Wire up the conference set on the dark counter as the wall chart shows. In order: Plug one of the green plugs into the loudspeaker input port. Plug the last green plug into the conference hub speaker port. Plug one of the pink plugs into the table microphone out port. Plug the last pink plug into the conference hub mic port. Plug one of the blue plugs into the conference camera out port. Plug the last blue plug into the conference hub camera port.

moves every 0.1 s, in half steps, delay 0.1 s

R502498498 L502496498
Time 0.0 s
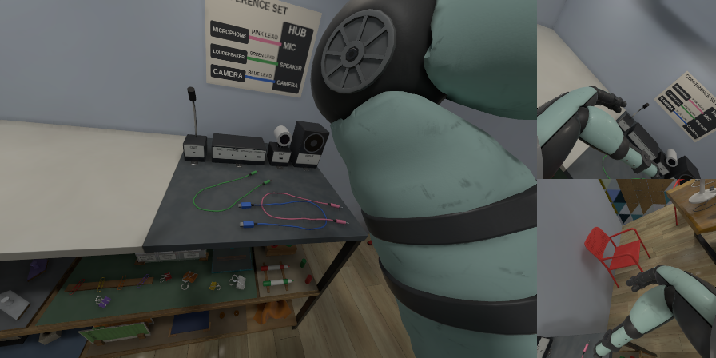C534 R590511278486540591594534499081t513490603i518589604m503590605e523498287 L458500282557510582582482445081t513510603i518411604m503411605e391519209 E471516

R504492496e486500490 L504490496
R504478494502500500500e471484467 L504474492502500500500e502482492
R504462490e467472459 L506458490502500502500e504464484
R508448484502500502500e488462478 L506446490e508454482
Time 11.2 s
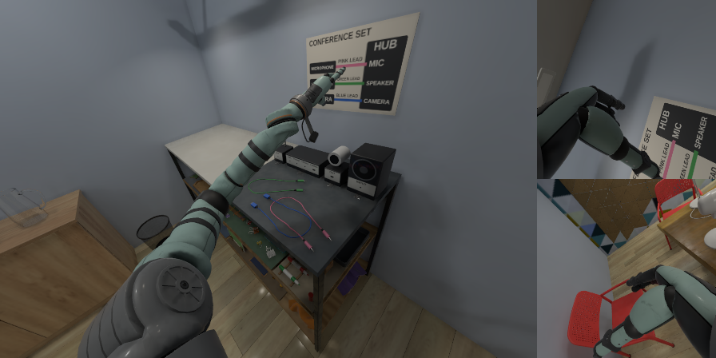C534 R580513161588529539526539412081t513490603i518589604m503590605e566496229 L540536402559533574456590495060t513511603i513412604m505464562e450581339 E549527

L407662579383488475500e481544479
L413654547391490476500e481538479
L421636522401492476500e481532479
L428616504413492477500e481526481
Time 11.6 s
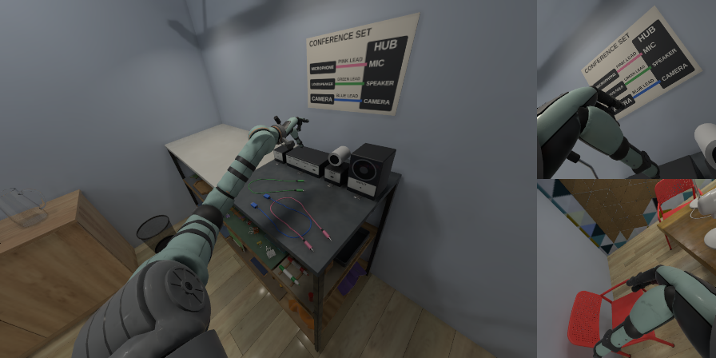C534 R581513161588529539526539412081t513490603i518589604m503590605e566496229 L522572414564570531471560425060t513511603i513412604m505464562e444590334 E549527

L436598490425494480500e481522483
L445578483435498480500e483518485
L455560479447498481500e485514487
L463544480457498484500e489510487
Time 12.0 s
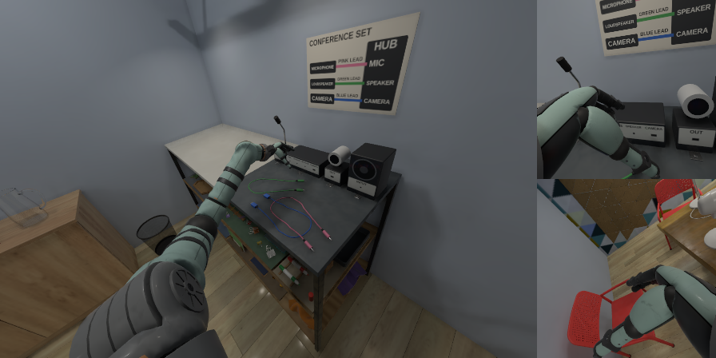C534 R581513161588529539526539412081t513490603i518589604m503590605e566496229 L510591411574567496479518404060t513511603i513412604m505464562e439594330 E549527

L471530482467500488500e492506492
L479518485478500493500e494504496
L489508489488500495500
hold
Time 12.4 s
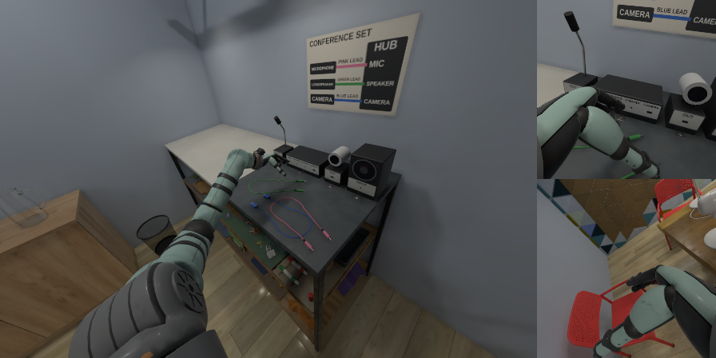C534 R581513161588529539526539412081t513490603i518589604m503590605e566497229 L505597408578560484479501402060t513511603i513412604m505464562e437596329 E549527

L498498498498500500500
L500496498
hold
hold
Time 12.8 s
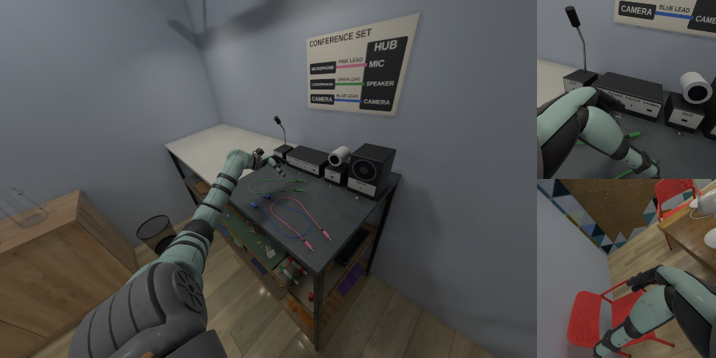C534 R581513161588529539526539412081t513490603i518589604m503590605e566497230 L505597408578560483479500402060t513511603i513412604m505464562e437596329 E549527

hold
L500494496
L500492494
hold
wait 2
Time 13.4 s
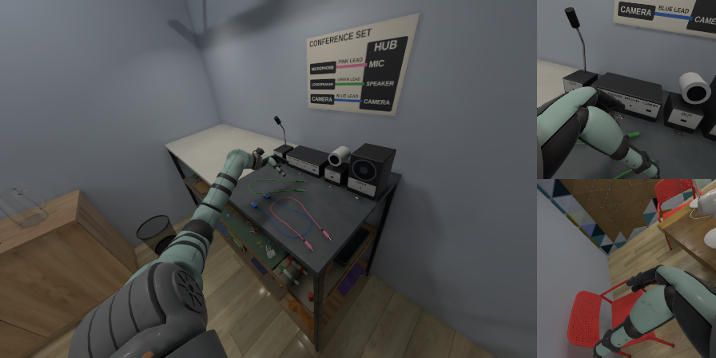C534 R581513161588529539526539412081t513490603i518589604m503590605e566497230 L505596408578560483479500402060t513511603i513412604m505464562e437596329 E549527

L502514496t500495501i500505501
L504532496t500491500i500510496
L504538496t500489496i500512491
L506540496t500487489i500509488
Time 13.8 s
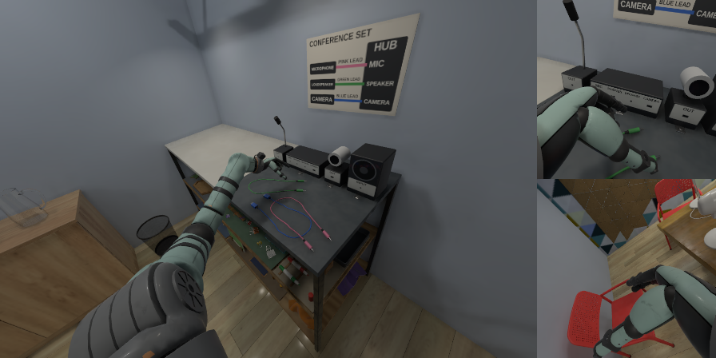C534 R581513161588529539526539412081t513490603i518589604m503590605e566497230 L506603408578560483479500402045t513502603i513425602m505464562e438599327 E549527

L508540494t500488487i500509489
L512538495502500500500t500489490i500510494
L516538495t501490495i501510497
L516536495t501490498i501505499
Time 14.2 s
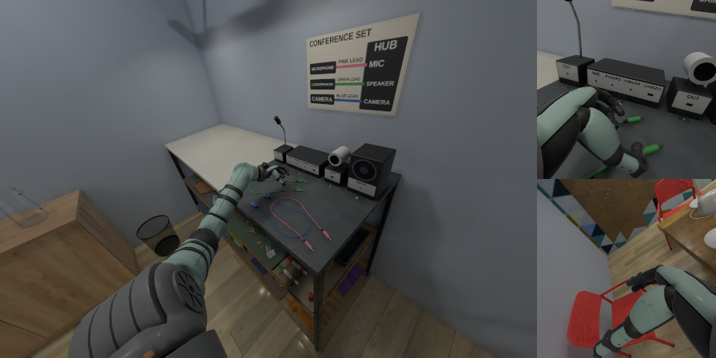C534 R581513161588529539526539412081t513490603i518589604m503590605e566496230 L508613407578560484479500402024t513487591i513436591m505464562e441603325 E549527

L516530495t501496500i501505500
L516524495t500499500i500504500
L510512495
Lt500499500
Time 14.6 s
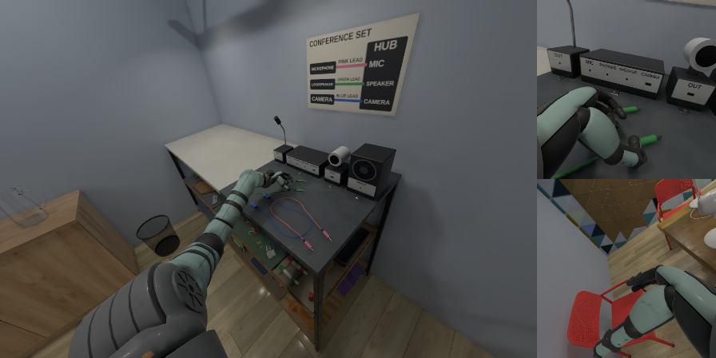C534 R581513161588529539526539412081t513490603i518589604m503590605e566496229 L511619406578560484479500402017t514483591i514442591m505464562e443605324 E549527

L500498498
L500496498t500497499i501504499m500500499
L502498496t500498500i500500501m500499500
L512506495500500504500t500497499i500502499
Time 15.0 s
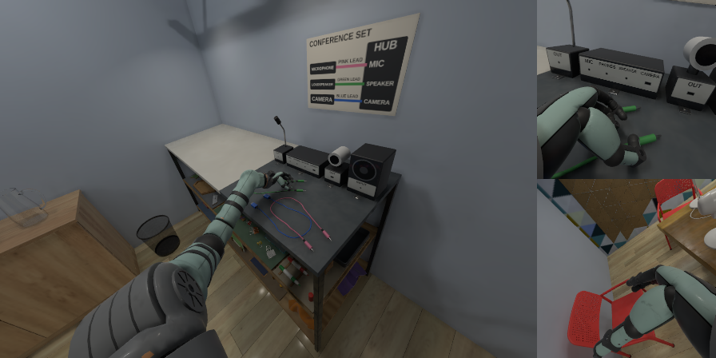C534 R581513161588529539526539412081t513490603i518589604m503590605e566496230 L512619406578560484479500402014t514480590i515444591m505464562e443606324 E549527

L522514493502500508500t500499500i499498500
L527518491502500508500i500499500
L525522491502500508500
L516520495
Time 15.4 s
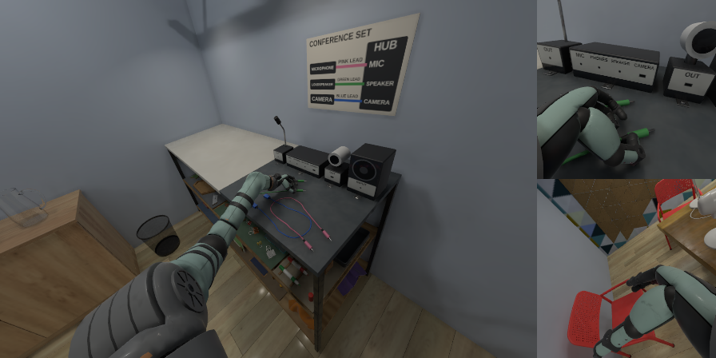C534 R581513161588529539526539412081t513490603i518589604m503590605e566496230 L517624405574565484479500402014t514479590i514442591m505463562e446607324 E549527

L508516496
L502506496500500502500
hold
Lm500501500
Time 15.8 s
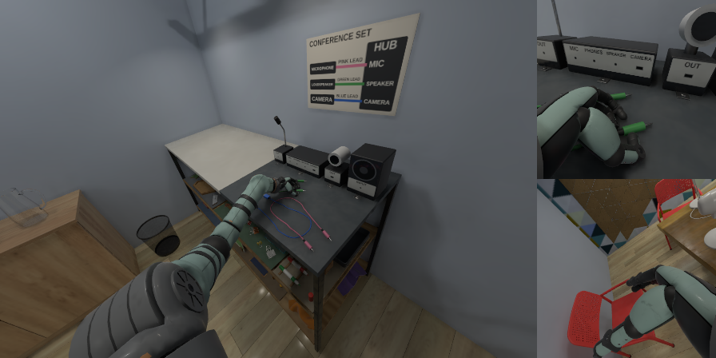C534 R581513161588529539526539412081t513490603i518589604m503590605e566496230 L518627405573566484479500402014t514479590i514442591m505463562e447607324 E549527

hold
L500498498t500498500i500502500
Lt500496500i500505500
L500500498
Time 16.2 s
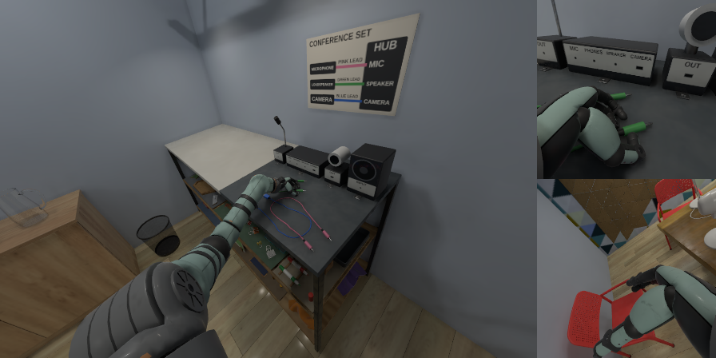C534 R581513161588529539526539412081t513490603i518589604m503590605e566497230 L518627405573566484479500402011t515478590i515444591m505464562e447607324 E549527

Lt500496500i500505500
Li501504500
Lt500499500i501504500
Lt499503500i500504500
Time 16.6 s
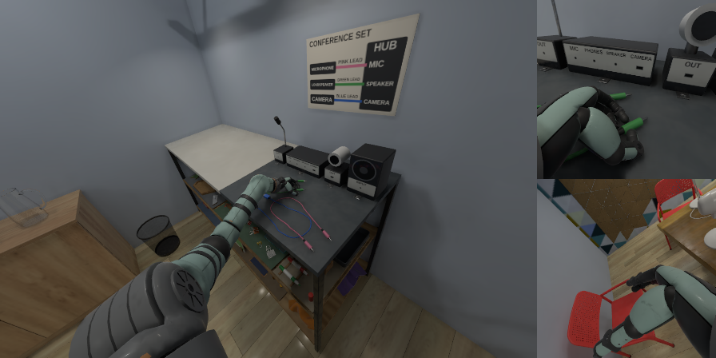C534 R581513161588529539526539412081t513490603i518589604m503590605e566497230 L518627405573566484479500402005t515474590i515450591m505464562e447607324 E549527

Li500504500
Li500504501
Li500504501
Li500504500
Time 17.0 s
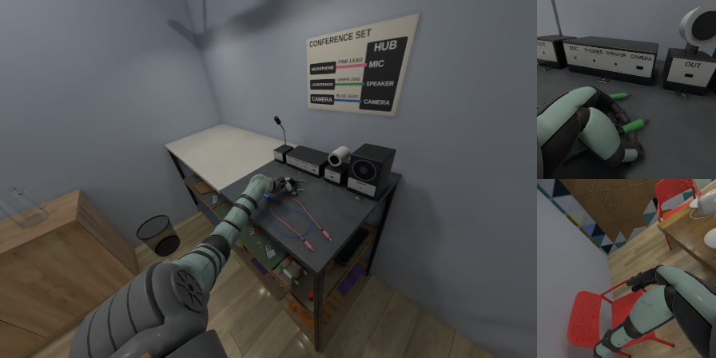C534 R581513161588529539526539412081t513490603i518589604m503590605e566497230 L518627405573566484479500402005t515477590i516454592m505464562e447607324 E549527

Lt500498500i501502499
Lt501491497i502507495m500500498
Lt501486495i503511492m500500497
L500494496t501486493i502512491
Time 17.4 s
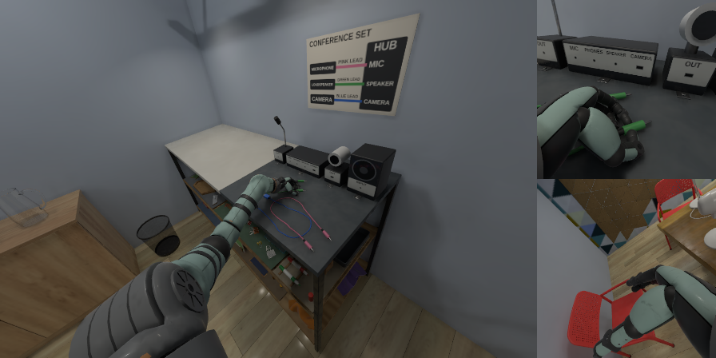C534 R581513161588529539526539412081t513490603i518589604m503590605e566497230 L518627405573566484479500402003t515475590i517456591m505463561e447607324 E549527

L502476496500496500500t501485493i502514491m500500497
L504454494500490500500t501485493e496498500
L515430485502482502500t501489495i503511493m500500497e496500500
L532418472502472504500e502502500
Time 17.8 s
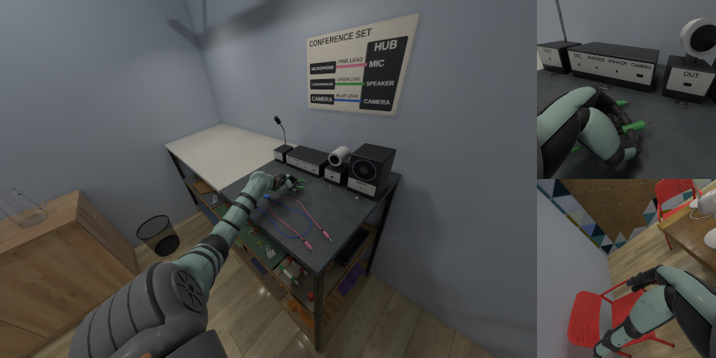C534 R581513161588529539526539412081t513490603i518589604m503590605e566496229 L519618403574567490487500401002t514474590i516456592m505463558e446607323 E549527

L554434457500462508500t502488494i503512491m500500497e528514496
L573458446500454508500t502486493i503513490e565528488
L583478441500448508500i503514490m500500498
L588492439498448508500m500500498
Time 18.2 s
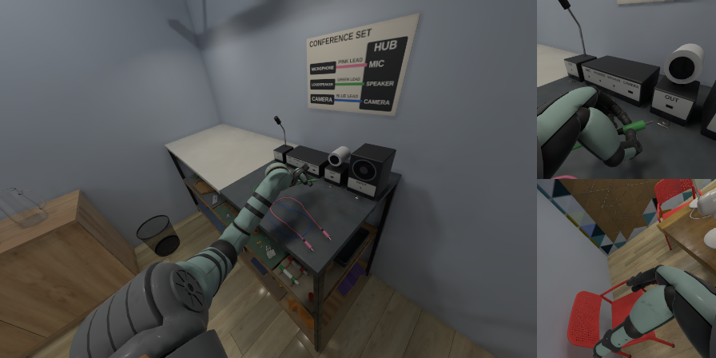C534 R581513161588529539526539412081t513490603i518589604m503590605e566497230 L533609393569571515521500402001t514473590i516456592m505463555e458613320 E549527

L588502437498448508500
L588510439496448508500
L589516447496452508500m500499499
L586522459496456508500e614480468
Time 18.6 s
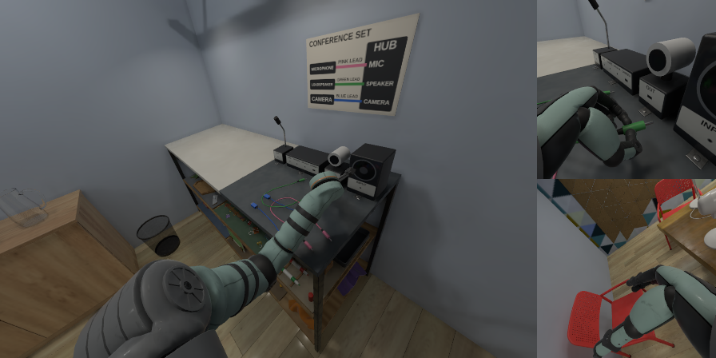C534 R580513161588529539526539412081t513490603i518589604m503590605e566497230 L551611381555575537556499417001t514473590i516456592m505463553e486616309 E549527

L575526480498466506500
L560524499498478504500
L541518510498488502500
L525512513500494500500
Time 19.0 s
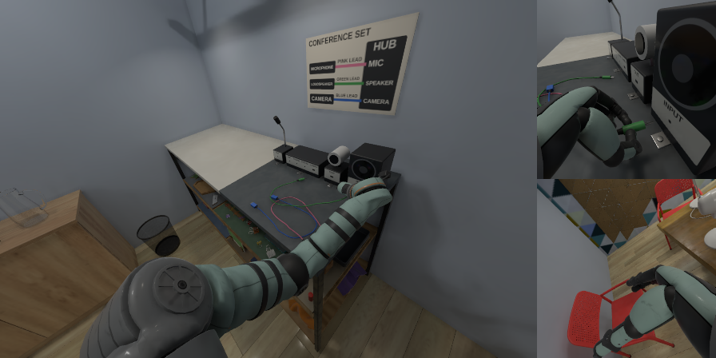C534 R580513161588529539526539412081t513490603i518589604m503590605e565496230 L564617380544577545571500430002t514473590i516456592m505462553e501609307 E549527

L512506507
hold
Lt502490495i502510493
Lt501494497i501506496m500500499
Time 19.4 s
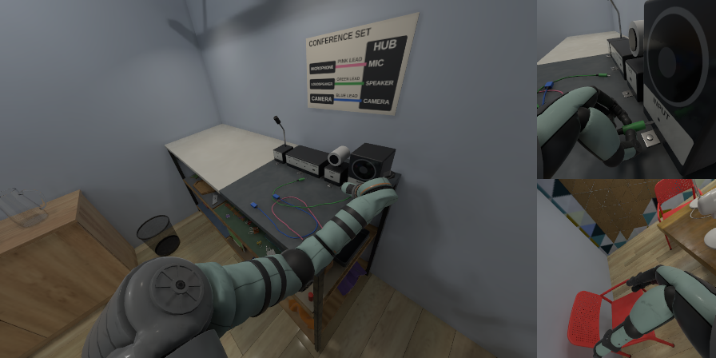C534 R580513161588529539526539412081t513490603i518589604m503590605e565496229 L566618381544577546572500430002t514473590i516456592m505462553e502607308 E549527

hold
hold
L498498500
hold
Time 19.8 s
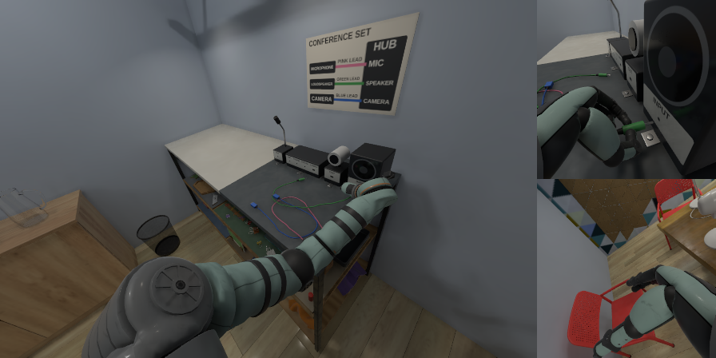C534 R580513161588529539526539412081t513490603i518589604m503590605e565496230 L565618381544577546572500430002t514473590i516455592m505462552e502607308 E549527

hold
hold
hold
hold
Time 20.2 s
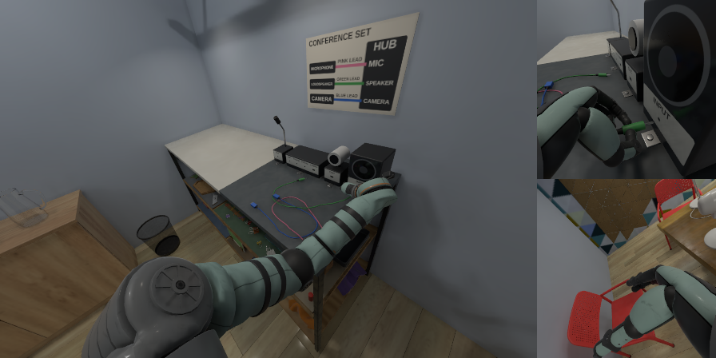C534 R580513161588529539526539412081t513490603i518589604m503590605e565496230 L565618381544577546572500430002t514473590i516455592m505462552e502607308 E549527

hold
hold
hold
hold
